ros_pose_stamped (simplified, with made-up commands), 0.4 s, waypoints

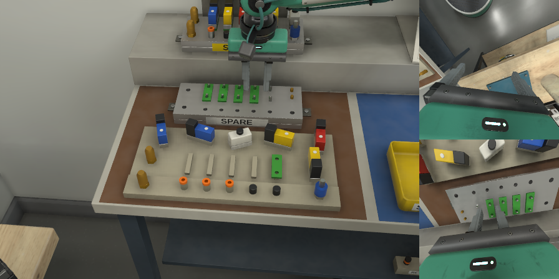R 652 -331 56, 0 0 -100, 82 57 0, 30. L 497 315 220, 0 0 -100, 0 100 0, 110. Base. Camera 226 255 636, 49 -50 -72, -75 -66 -5
right_pose: {position: {x: 0.6519, y: -0.3308, z: 0.0562}, orientation: {x: -0.463, y: -0.887, z: 0.000, w: 0.000}}
right_gripper: {position: 0.0297}
left_pose: {position: {x: 0.4971, y: 0.3152, z: 0.2201}, orientation: {x: 0.000, y: -1.000, z: 0.000, w: 0.001}}
left_gripper: {position: 0.1100}
base: {forward: 0.0000, left: 0.0000, turn_left: 0.000}

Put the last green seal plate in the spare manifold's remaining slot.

right_pose: {position: {x: 0.5360, y: -0.2321, z: 0.0597}, orientation: {x: -0.459, y: -0.889, z: 0.000, w: 0.000}}
left_pose: {position: {x: 0.4972, y: 0.3153, z: 0.2200}, orientation: {x: 0.000, y: -1.000, z: 0.000, w: 0.001}}
